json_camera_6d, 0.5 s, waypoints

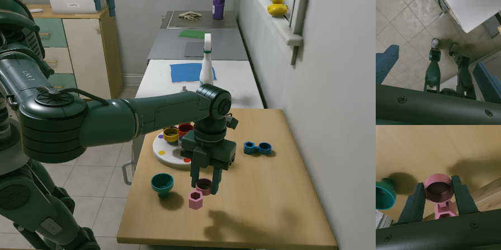R 39 138 707, -5 89 46, 89 24 -38, 39. L -305 -425 1127, 0 84 55, 61 43 -67, 110. Base. Camera 573, 0 -84 -55
{"right": {"position": [0.039, 0.138, 0.707], "rotation": [0.450, -0.392, 0.802, 0.892, 0.243, -0.381], "gripper": 0.039}, "left": {"position": [-0.305, -0.425, 1.127], "rotation": [0.796, -0.335, 0.504, 0.605, 0.434, -0.667], "gripper": 0.110}, "base": [0.000, 0.000, 0.000]}

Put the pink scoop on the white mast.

{"right": {"position": [0.038, -0.054, 0.750], "rotation": [0.729, -0.278, 0.626, 0.681, 0.396, -0.616], "gripper": 0.029}, "left": {"position": [-0.305, -0.425, 1.127], "rotation": [0.796, -0.335, 0.504, 0.605, 0.434, -0.668], "gripper": 0.110}, "base": [0.000, 0.000, 0.000]}
